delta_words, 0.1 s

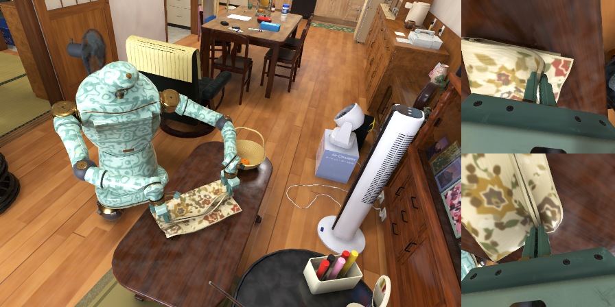R -204 1052 812, 23 97 -2, 36 -10 -93, 3. L 84 1058 1007, 3 100 -6, 52 -7 -85, 7. Camera 1598, 5 62 78, 100 -9 0

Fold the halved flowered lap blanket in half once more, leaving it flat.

R up 6 tipaway 0 close 3 L up 6 away 1 tipaway 0 open 1
